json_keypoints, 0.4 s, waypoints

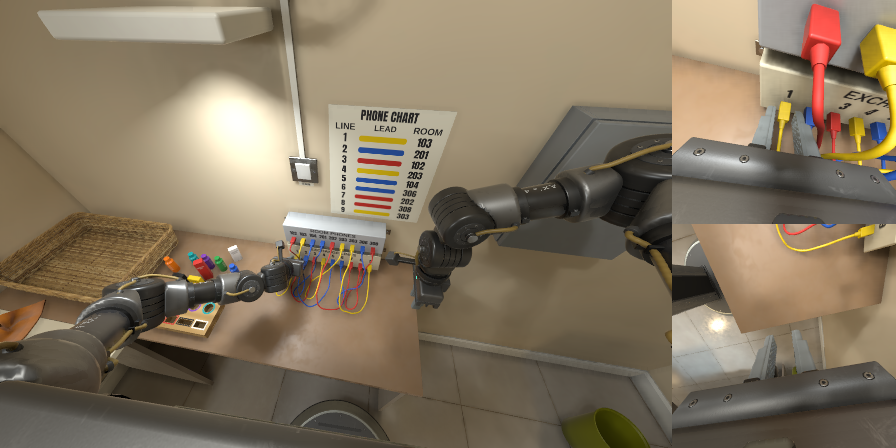R 418 -161 1026, 0 0 -100, 100 -5 0, 23. L 621 229 849, 77 -4 -63, -5 -100 0, 24. Base. Camera 130 10 1572, 69 9 -72, 12 -99 0
{"right": {"points": [417.8, -160.7, 1145.6, 396.3, -159.8, 1025.7, 439.1, -162.0, 1025.6]}, "left": {"points": [528.1, 233.4, 924.6, 619.9, 207.3, 848.7, 622.0, 250.9, 848.8]}, "base": [0.0, 0.0, 0.000]}

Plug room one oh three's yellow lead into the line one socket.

{"right": {"points": [416.2, -166.2, 1144.5, 394.6, -165.2, 1024.5, 437.0, -167.3, 1024.4]}, "left": {"points": [496.8, 249.5, 990.5, 581.8, 207.6, 913.7, 591.6, 250.2, 913.7]}, "base": [0.2, 0.0, 0.000]}
